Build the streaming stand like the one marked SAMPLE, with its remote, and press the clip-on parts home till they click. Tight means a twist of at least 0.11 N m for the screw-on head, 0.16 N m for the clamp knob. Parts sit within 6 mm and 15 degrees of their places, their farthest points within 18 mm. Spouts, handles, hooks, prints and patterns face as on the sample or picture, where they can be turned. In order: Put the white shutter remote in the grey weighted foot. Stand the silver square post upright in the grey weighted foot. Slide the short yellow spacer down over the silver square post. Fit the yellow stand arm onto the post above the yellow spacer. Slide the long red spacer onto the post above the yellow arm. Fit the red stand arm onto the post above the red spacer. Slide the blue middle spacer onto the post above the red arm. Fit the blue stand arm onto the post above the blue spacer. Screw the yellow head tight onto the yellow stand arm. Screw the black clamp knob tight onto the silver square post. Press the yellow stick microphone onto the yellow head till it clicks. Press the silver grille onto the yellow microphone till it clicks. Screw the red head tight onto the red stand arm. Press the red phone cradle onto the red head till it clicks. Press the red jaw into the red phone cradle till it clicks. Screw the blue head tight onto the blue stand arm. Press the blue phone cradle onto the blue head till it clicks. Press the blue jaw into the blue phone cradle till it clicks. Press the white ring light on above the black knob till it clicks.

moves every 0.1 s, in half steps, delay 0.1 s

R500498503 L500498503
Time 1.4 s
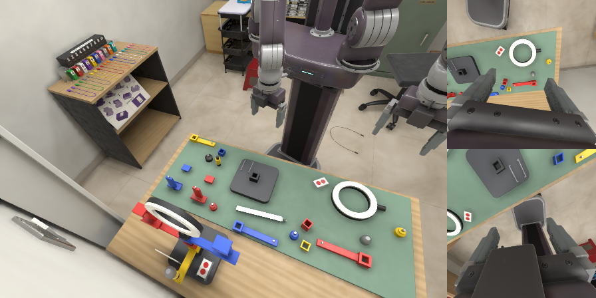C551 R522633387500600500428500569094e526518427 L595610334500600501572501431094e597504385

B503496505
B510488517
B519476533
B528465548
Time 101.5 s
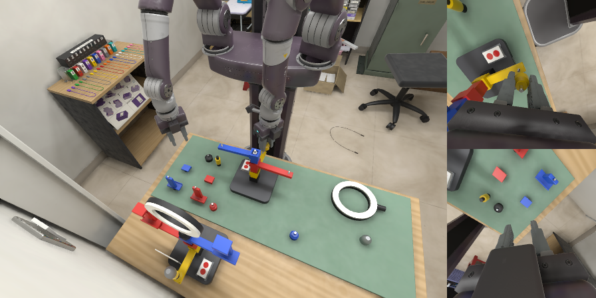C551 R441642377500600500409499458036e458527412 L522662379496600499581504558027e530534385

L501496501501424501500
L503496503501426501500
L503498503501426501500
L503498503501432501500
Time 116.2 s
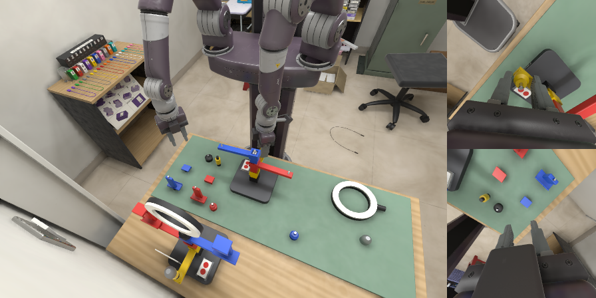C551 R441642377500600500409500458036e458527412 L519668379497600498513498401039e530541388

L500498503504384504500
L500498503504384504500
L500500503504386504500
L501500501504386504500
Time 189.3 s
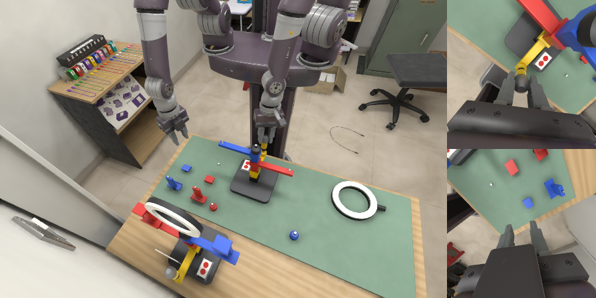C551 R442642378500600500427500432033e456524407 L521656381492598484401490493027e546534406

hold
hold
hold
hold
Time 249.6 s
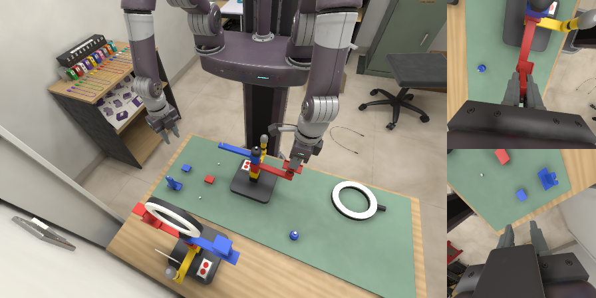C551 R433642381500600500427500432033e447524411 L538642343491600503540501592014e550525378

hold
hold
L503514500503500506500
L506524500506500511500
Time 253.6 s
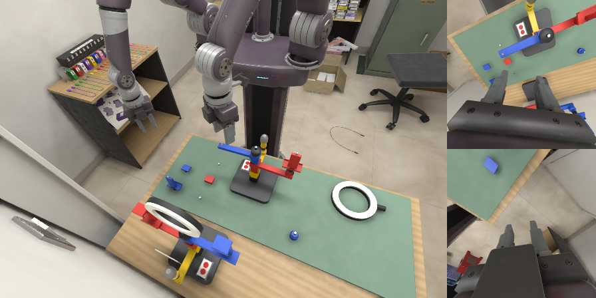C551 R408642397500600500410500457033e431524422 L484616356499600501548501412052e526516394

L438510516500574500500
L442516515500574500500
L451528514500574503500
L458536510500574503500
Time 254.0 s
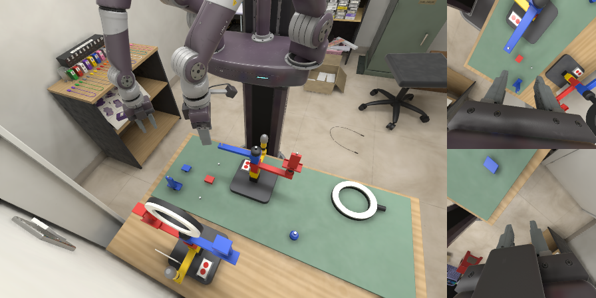C551 R408642397500600500410500457033e431524422 L472619359500600501503501400052e518521394

L468548508499574501500
L475558506499576501500
L485572505499574501500
L493580502499574501500
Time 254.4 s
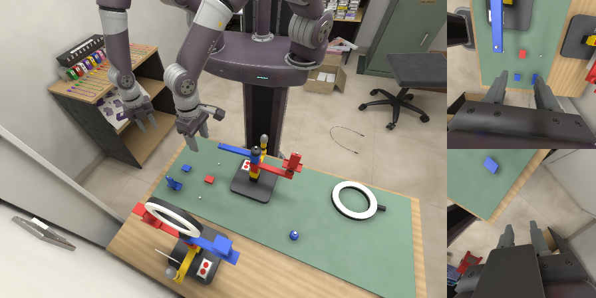C551 R408642397500600500410500457033e431524422 L464630360500600501445501416052e510528392

L499588501499574501500
L501592501499574501500
L503596500499574501500
L504596498499574501500
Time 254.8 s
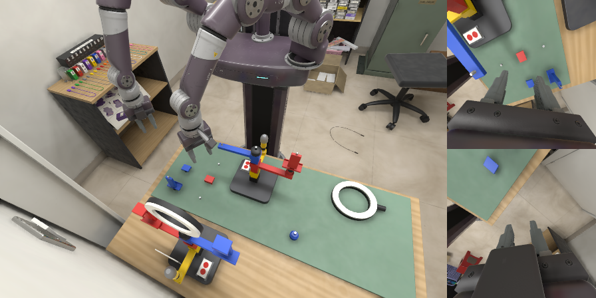C551 R408642397500600500410500457033e431524422 L463649361500600501410501456052e505539389

L504594498499574501500
L503594500499574501500
L503590500499572501500
L503584500499566501500
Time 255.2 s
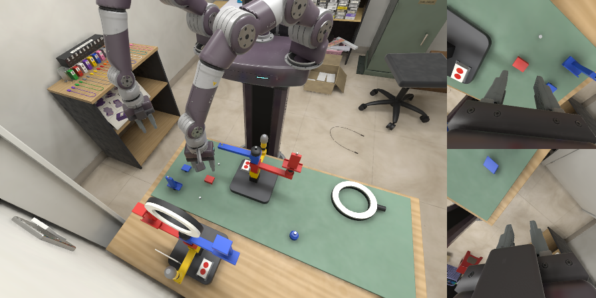C551 R408642397500600500410500457033e431524422 L463669361501600501400501508052e500554386

L503564500499552501500
L503544500499536501500
L503520500499518501500
hold
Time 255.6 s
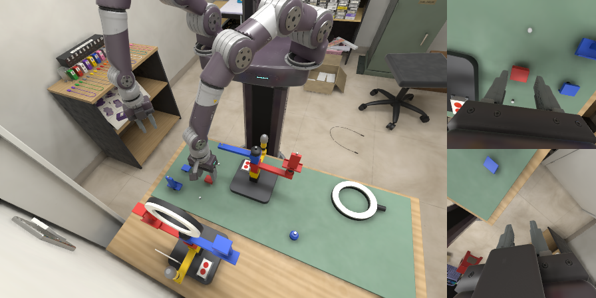C551 R408642397500600500410500457033e431524422 L463681361501600500409500541052e498566384

L503500500
hold
hold
hold
hold
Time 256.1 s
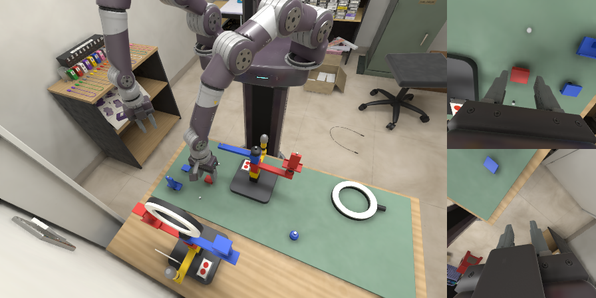C551 R408642397500600500410500457033e431524422 L463682361500600500409500541052e498567384

L504496501
R506496500 L506496500
hold
R503498500
hold
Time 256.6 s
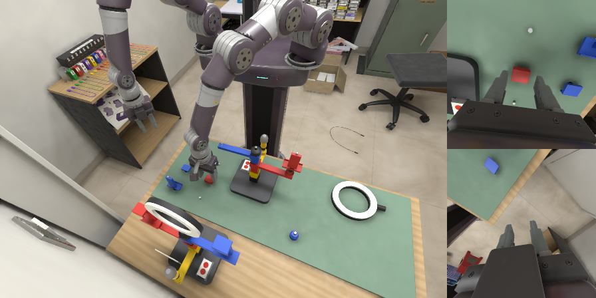C551 R408642397500600500410500457033e432524422 L464681360500600500409500541052e498567384

hold
L503498503508500497500
L506496503515502492500
L507496504524502489500
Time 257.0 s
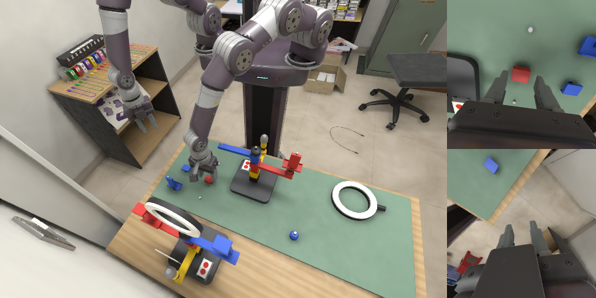C551 R408642397500600500410500457033e431524422 L464681361502600504409500541052e498567384

L507496504529502486500
L507496504528502488500
L506496505521502492500
hold
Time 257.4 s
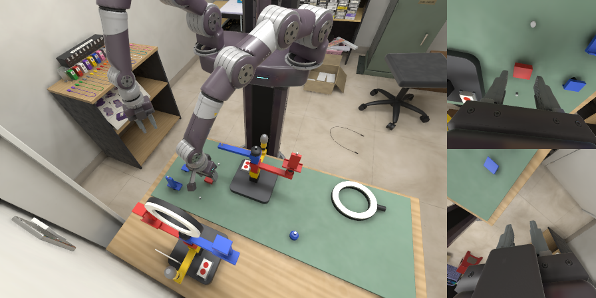C551 R408642396500600500410500457033e431524422 L465681361511597522410500543052e498574379

L503496503504500498500
hold
hold
L503514503
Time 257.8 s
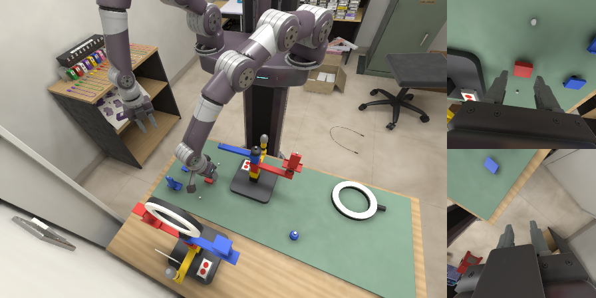C551 R408642397500600500410500457033e431524422 L465680362512596525410500543052e498577378

Re499504499 L501526501e493520496
L501530501e494526497
L503524500
L503516500
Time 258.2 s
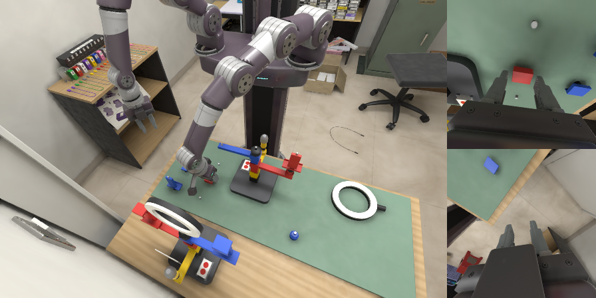C551 R408643397500600500410500457033e432524422 L465685362512596525410500543052e497580378

L503506500499500501460
L501500501499500501460
L501498501499500501460
hold
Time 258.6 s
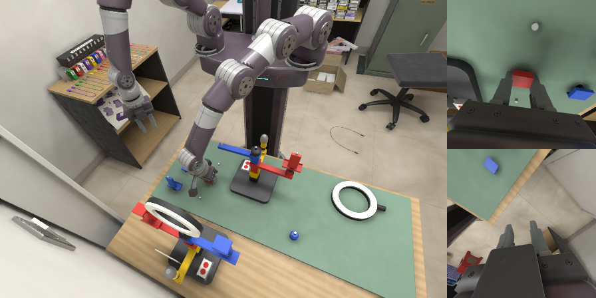C551 R408642397500600500410500457033e432524422 L465687362512596525410500543035e497583378

L503494500500498500500
L506478500
L508460497499492499500
L521452489494476497500
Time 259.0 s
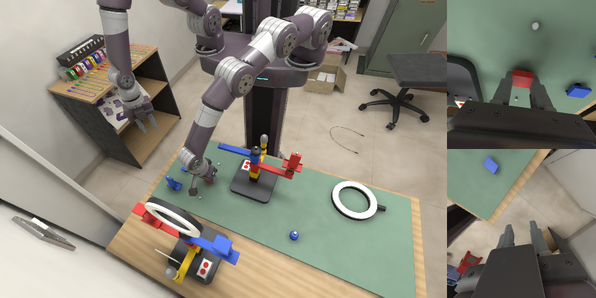C551 R408642397500600500410501457033e432524422 L465685361511596525409500542035e497581378

L533452479491458497500
L546452469491444497500
L551450463490434496500
L554448460490428496500
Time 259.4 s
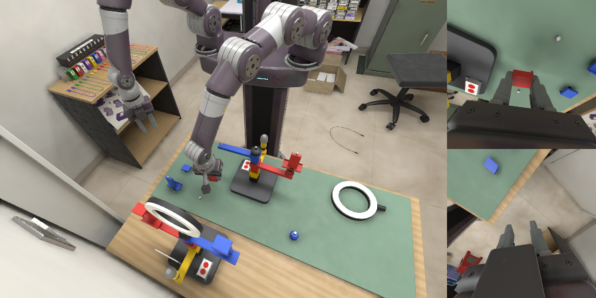C551 R408642397501600500410501457033e432524422 L472675356505597522401503511035e501567375

L554448460490428496500
L555450461490428496500
L555450461491426497500
L554448460493426499500
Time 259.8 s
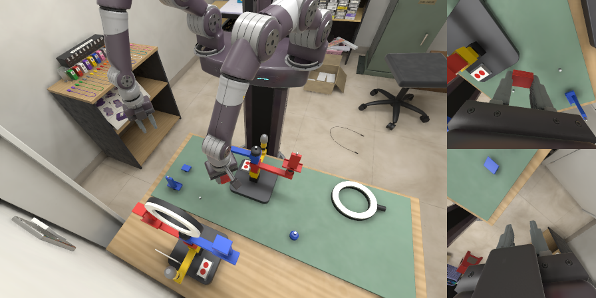C551 R408642397501600500410501457033e432524422 L482665348498599515409504459035e510553371

L554450460493428499500
L554450463493428499500
L556450467494426500500
L556448473496426502500
